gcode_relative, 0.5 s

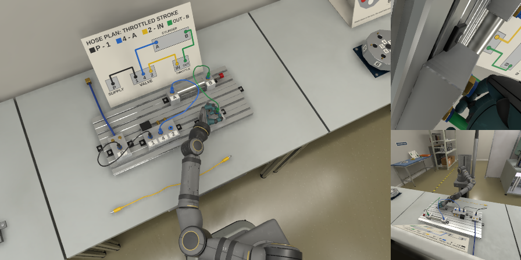R 617 -126 917, 2 -96 -27, 100 2 1, 12, tips 13 23 90, 14 58 92, 5 37 56. Camera 191 247 2048, 32 -21 -92, -44 -90 4

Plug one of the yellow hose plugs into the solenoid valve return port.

G91 G1 X-0.3 Y12.6 Z1.5 A0.0 B0.0 C0.0 S13.6
M100 (index) 0.7 -1.9 0.0
M100 (middle) 0.0 -0.3 3.7
